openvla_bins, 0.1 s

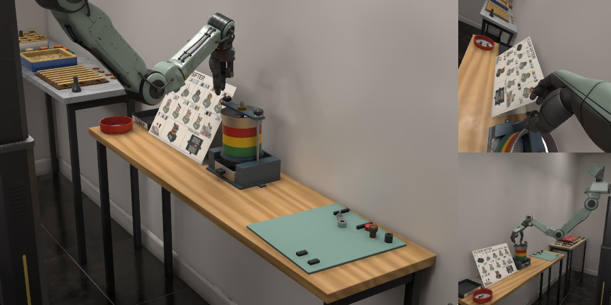R -36 -222 2548, 1 94 34, 6 -34 94, 44, tips 19 24 149, 31 88 150, 8 86 150, -14 48 80. Base. Camera 966, 0 -94 -35

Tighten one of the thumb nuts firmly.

130 128 128 128 103 119 84 128 130 128 128 128 128 128 128 128 128 128 128 128 128 128
